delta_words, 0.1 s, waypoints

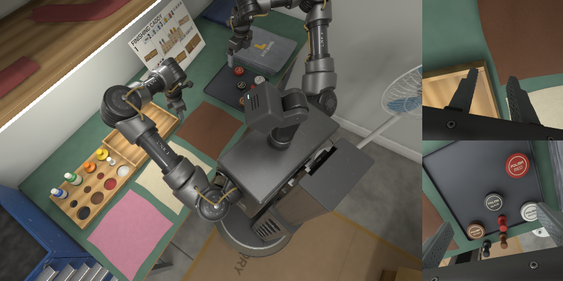R 101 764 829, 0 100 0, 68 0 73, 110. L -182 858 583, 0 100 -1, 48 -1 -88, 39. Base. Camera 958, -4 89 45, 100 4 0

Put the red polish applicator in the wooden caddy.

R right 0 tipaway 0 L right 43 down 1 away 27 cw 6 B500500501
